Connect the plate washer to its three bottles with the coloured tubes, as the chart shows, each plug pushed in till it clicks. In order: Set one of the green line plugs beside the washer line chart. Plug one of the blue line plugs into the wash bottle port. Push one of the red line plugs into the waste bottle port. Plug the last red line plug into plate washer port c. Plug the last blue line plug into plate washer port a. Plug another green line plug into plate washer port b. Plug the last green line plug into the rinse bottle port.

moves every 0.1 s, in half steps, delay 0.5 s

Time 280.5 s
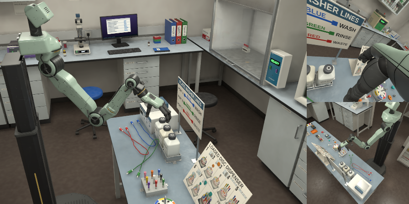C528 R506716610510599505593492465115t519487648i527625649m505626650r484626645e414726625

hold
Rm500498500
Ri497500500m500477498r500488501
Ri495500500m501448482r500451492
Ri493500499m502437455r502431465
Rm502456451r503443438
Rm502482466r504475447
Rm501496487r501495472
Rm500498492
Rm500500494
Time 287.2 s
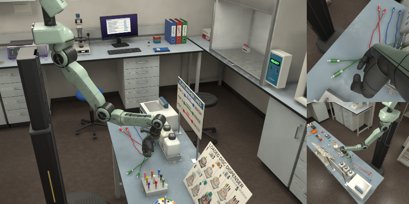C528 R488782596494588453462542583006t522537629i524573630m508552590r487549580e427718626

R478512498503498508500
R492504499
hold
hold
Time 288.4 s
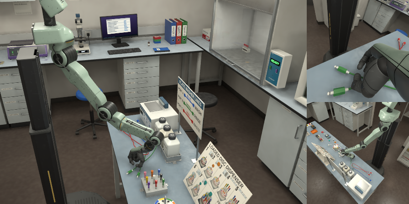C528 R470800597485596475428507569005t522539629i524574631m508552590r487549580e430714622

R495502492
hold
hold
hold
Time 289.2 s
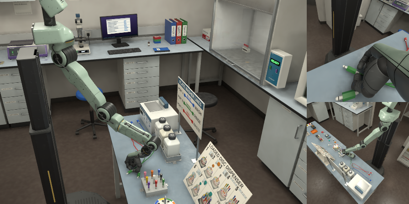C528 R466806593485596475427507568005t522539629i524574631m508552590r487549580e429714620

R502502500t500503500i501495500
Rt500503500i501495500
R500502500t500499500i501495500
Rt500502498i500497498m500500499r500500499
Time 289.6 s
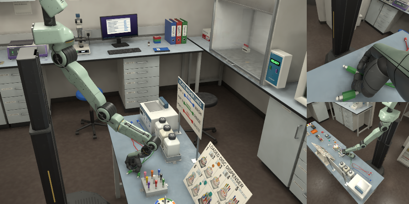C528 R466806593485596475427507568003t522540629i524572631m508552590r487549580e429714620

Rt501506497i501495497m500500497r500500496
Rt501508496i501494496
Rt500505498i500498498r500500499
R500498500t500499499i499504499m500500501r500500502
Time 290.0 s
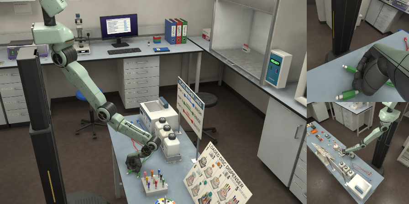C528 R467806593486596475427507568000t522544629i525566631m508552590r487549580e429714620

R500494500t500495500i499508500m500500503r500500503
R498492500t500494501i499507501
R496496498i499505501
R496500496t500498500
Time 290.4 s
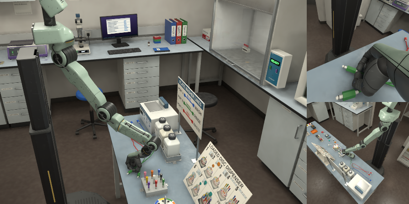C528 R467806593486596475427507568000t523545628i525565630m508552587r487549577e429714620

R498504496
R498506498
hold
R500502500
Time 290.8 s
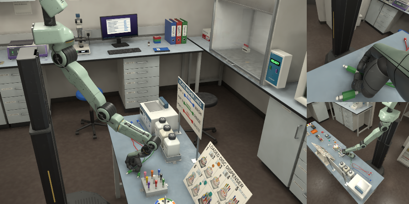C528 R467805593486596475427507568002t522541628i524572630m508552589r487549579e428715620

hold
hold
R500502500t500501500
R500504500t500505500i501496500
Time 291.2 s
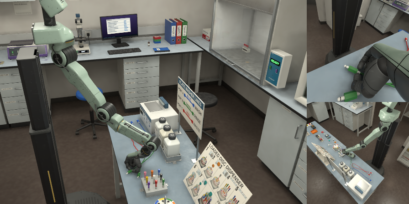C528 R466806592485596475427507568005t522539628i524574631m508552590r487549580e428715620

hold
Ri500496501
Rt500499500i499500500
Rt500501498i500499499m500500497r500500498
Rm500500496r500500496
